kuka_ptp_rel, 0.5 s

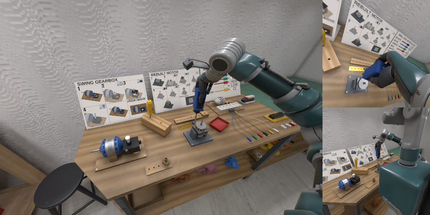R joints 101 62 -72 108 71 -95 55, 543 -261 1105, 0 -1 -100, 97 -23 1, 36, tips 14 21 124, 22 71 126, 4 73 125, -13 63 120, -27 67 109. Torso joints 625. Base. Head -9 36. Camera 140 -18 1363, 80 -12 -59, -16 -99 0

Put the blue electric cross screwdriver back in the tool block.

PTP_REL {A1 -1.62, A2 0.76, A3 -0.37, A4 1.02, A5 -0.93, A6 1.42, A7 0.59}
GRIP(20.7)
